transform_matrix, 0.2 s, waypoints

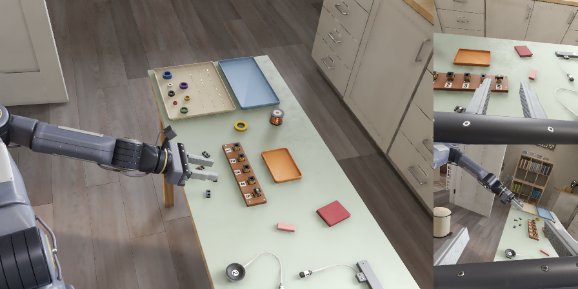R 457 -49 263, -13 99 -7, 92 14 35, 110. L 504 428 154, 92 -10 -38, -9 -100 5, 40. Camera 263 -316 1013, 23 68 -70, 96 -28 5
right matrix: -0.360 0.925 -0.126 0.457 0.021 0.144 0.989 -0.049 0.933 0.353 -0.071 0.263; gripper: 0.110
left matrix: 0.383 -0.086 0.920 0.504 0.010 -0.995 -0.098 0.428 0.924 0.046 -0.380 0.154; gripper: 0.040

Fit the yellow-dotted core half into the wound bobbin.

right matrix: -0.361 0.924 -0.128 0.457 0.020 0.144 0.989 -0.049 0.933 0.354 -0.070 0.263
left matrix: 0.476 -0.039 0.878 0.551 0.007 -0.999 -0.048 0.425 0.879 0.029 -0.475 0.122
